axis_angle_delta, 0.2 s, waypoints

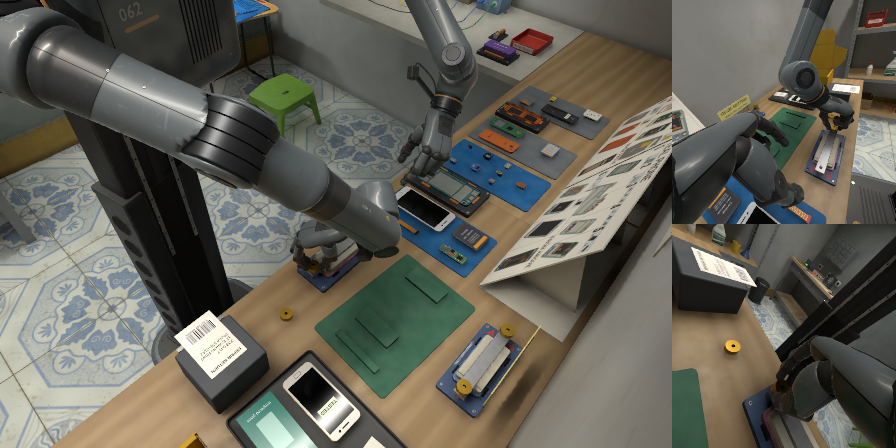R 352 27 57, -4 -2 -100, -92 -38 4, 17, tips 16 31 123, 25 65 124, 6 65 124, -13 41 59. L 429 265 186, -37 -28 -88, -61 79 0, 38, tips 17 -9 124, 27 -83 125, 6 -44 75, -13 -40 67. Base. Camera 682 -430 819, -35 57 -75, 84 54 2

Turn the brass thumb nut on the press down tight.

right position: -0.1 -0.2 0.1; rotation: 0.00 0.00 -1.00 17.5; gripper: 0.3; thumb: 0.5 3.0 -1.2; index: -0.1 -1.6 -0.6; middle: 0.0 -1.5 -0.6; ring: 0.0 0.1 -0.1
left position: 0.0 -0.1 0.1; thumb: 0.0 0.0 0.0; index: 0.0 0.0 0.0; middle: 0.0 0.0 0.0; ring: 0.0 0.0 0.0
base: 0.0 0.0 0.0
